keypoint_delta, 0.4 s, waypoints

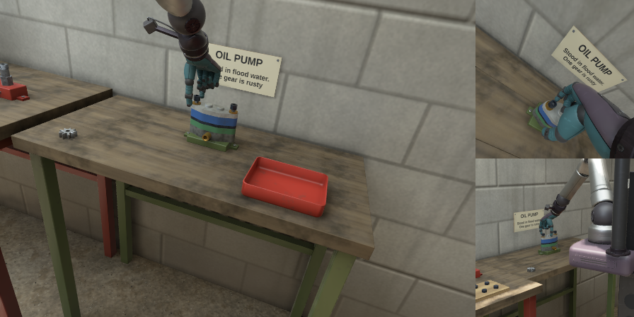R -77 260 796, 0 100 0, 30 0 95, 42, tips 15 9 125, 14 87 126, 6 43 74, -10 40 66, -22 39 59. Base. Camera 389, 7 47 88, 99 -14 0

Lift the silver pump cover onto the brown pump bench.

R550485506502499504499499495t499500500i501498500m500500500r500500499l500500500 B500500500
